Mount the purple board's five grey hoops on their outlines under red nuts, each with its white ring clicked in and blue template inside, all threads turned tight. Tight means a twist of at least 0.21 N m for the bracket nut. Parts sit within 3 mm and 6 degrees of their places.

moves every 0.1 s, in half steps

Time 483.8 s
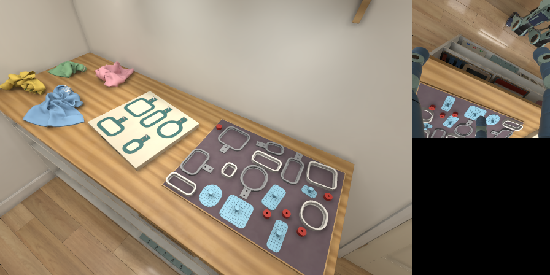C547 R523622238500600500417500555142t500418647i571541647m429541647e446520240

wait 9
Rt500501500i499500500m501500500
Rt500512500i490494500m510494500
hold
Rt500511499i491495499m509495499
Rt500507499i491495499m509495499
Rt500506500i490495500m510495500
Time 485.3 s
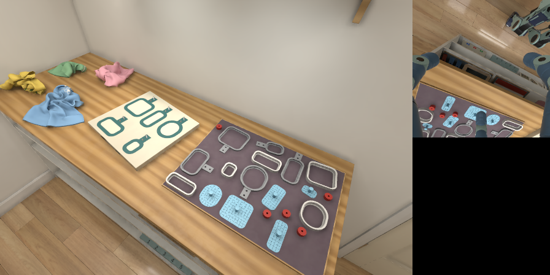C547 R523622238500600500417500555119t500432646i558534647m442534647e446520240

Rt500505500i490494500m510494500
Rt500506500i489494500m511494500
Rt500507500i490494500m510494500
Rt500508500i490494500m510494500
Rt500508500i490494496m510494496
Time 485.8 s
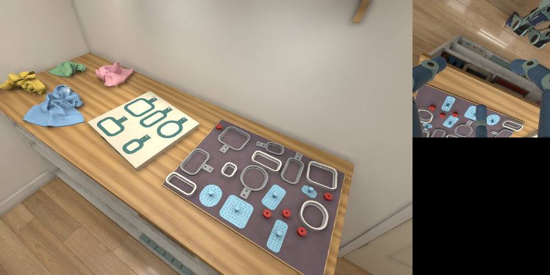C547 R523622238500600500417500555089t500442647i543525647m457525647e446520240

Rt500508500i490494493m510494493
Rt500509500i489494489m511494489
Rt500510499i489494489m511494489
Rt500512494i490494493m510494493
Rt500512490i491494496m509494496
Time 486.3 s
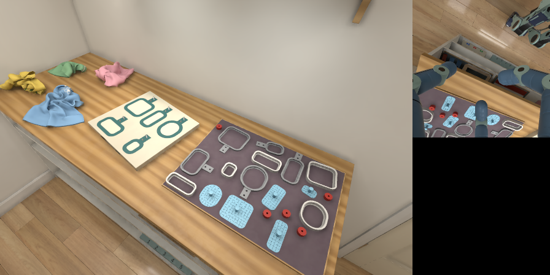C547 R523622238500600500417500555053t500457645i526516634m474516634e446520240

Rt500512488i494497499m506497499
Rt500511491i495497499m505497499
Rt500509495i495497500m505497500
Rt500507499
Rt500505500
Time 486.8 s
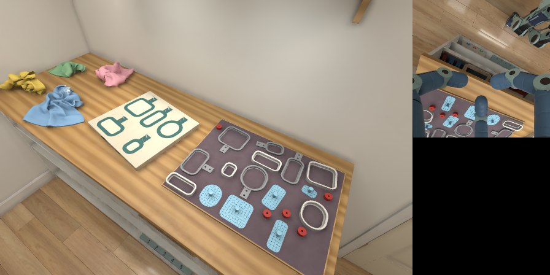C547 R523622238500600500417500555029t500473633i518510633m482510633e446520240

Rt500505500
Ri499499499m501499499
Rt500506497i494497496m506497496
Rt500500499i499500500m501500500
Rt500501501i501501501m499501501
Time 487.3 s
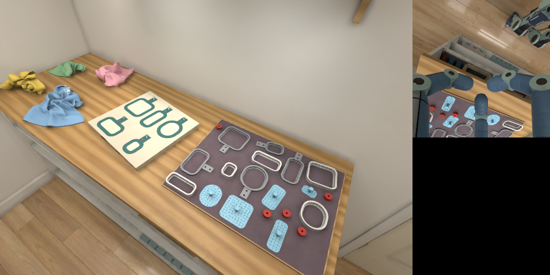C547 R523622238500600500417500555019t500480631i514508631m486508631e446520240

hold
Rt500501501
R501492502
R502476503e499478498
R502462503502500499500e502458496
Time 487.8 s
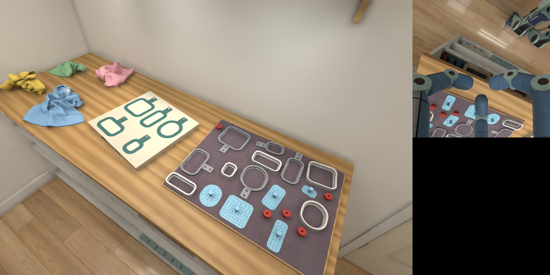C547 R523619238500600500417500555023t500480633i517510633m483510633e446519240

R502460503e505446494
R501474502e508458494
R498488497498500501500e506476498
R494502495
hold
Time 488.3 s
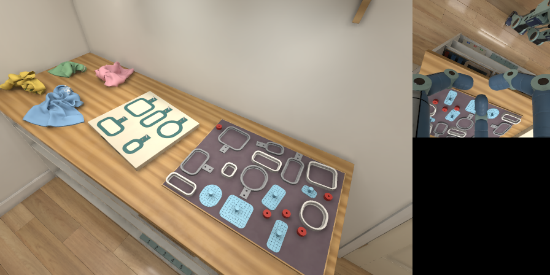C547 R523613238500600500417500555023t500480633i517510633m483510633e447509240

hold
hold
R515502514498506501500
R527508530498512501500
R545514549499522498500
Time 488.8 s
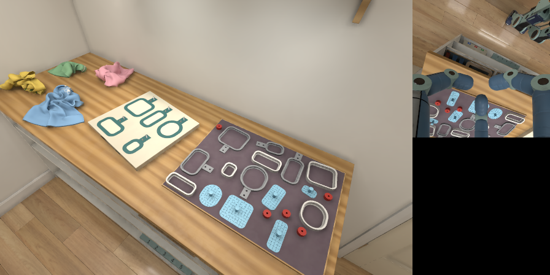C547 R526614241500600500419500559023t500480633i517510633m483510633e450511240

R559518569501532497500
R552528595501546497500
R534536615501560497500
R508538623499568496500
R488540624501570494500
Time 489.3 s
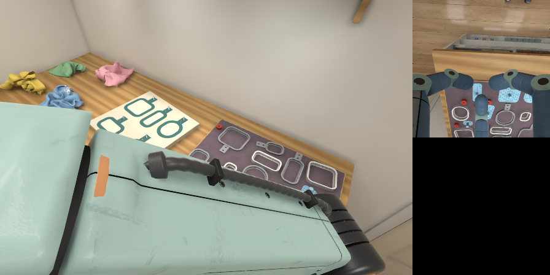C547 R537622267502600498455503589023t500480633i517510633m483510633e462518250

R475542623503572493500
R467542622501574494500
R461542621502574496500
R458542620504572495500
R454542618505572494500
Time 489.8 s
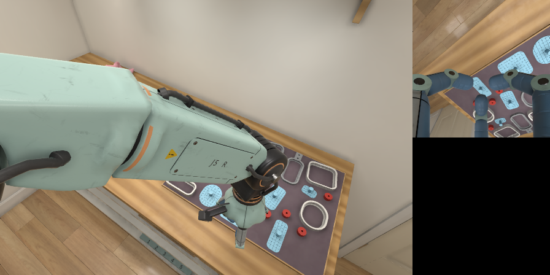C547 R528633300505600496522503597023t500480633i517510633m483510633e464523265

R453542616505572494500
R450542616504572495500
R450542616504572495500
R450542616505572494500
R449542617507572493500
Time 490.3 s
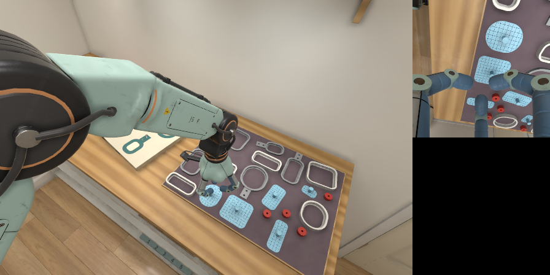C547 R515645332507600494579498561023t500480633i517510633m483510633e463533284

R448542615505572494500
R448542615505572494500
R450542616507570493500
R451542613507570493500
R451544613507572493500
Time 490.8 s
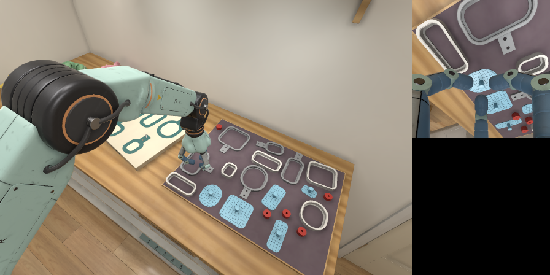C547 R502656364510599493599490497023t500480633i517510633m483510633e459551304

R453548609507568493500
R459552593507556493500
R469552572505544494500
R481544544505528497500
R492534520503514498500
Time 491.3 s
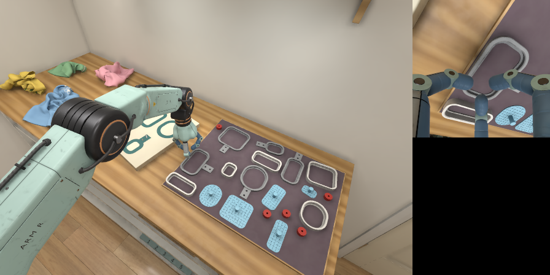C547 R492670386511599491586486451023t500480633i517510633m483510633e454575317

R497516507
hold
hold
hold
R508516502
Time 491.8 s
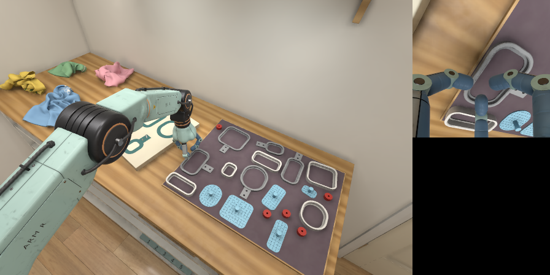C547 R492672387512599492585486449023t500480633i517510633m483510633e454577318

R511530502500502500500
R508540502
R503538501
R499530498
R500518500502500499500
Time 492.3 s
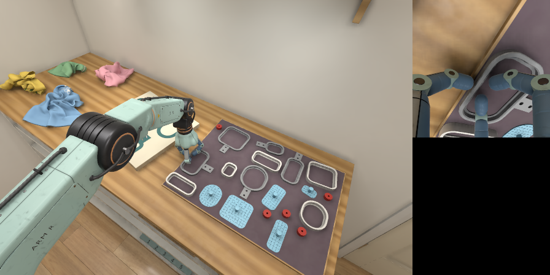C547 R493681387512599492585486449023t500480633i517510633m483510633e455585319

R500510500
R500504500
hold
Rt500504501i496497500m504497500
hold
Rt500504501i496497500m504497500
